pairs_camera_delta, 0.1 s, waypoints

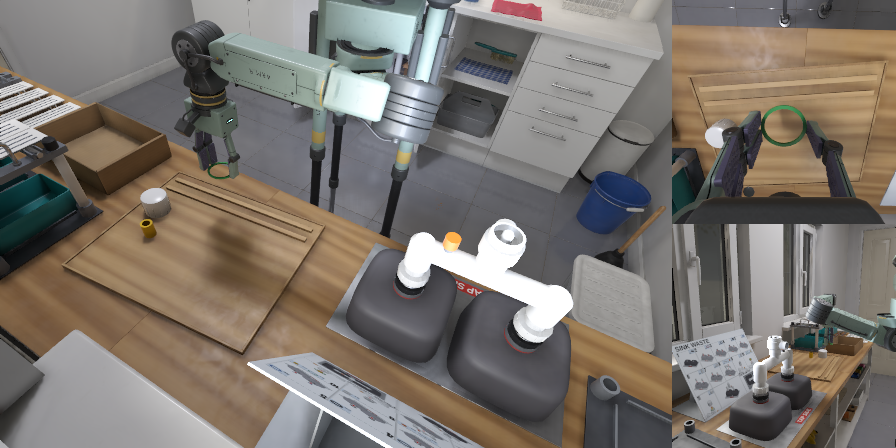R -250 -129 795, -9 69 71, 88 39 -27, 57. Base. Camera 659, 7 -69 -72

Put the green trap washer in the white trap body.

position x=+29 y=+5 z=-21 rotation rx=-0.1 ry=+0.0 rz=-0.9 grip=-2 | base forward=+0 left=+0 turn_left=+0.0
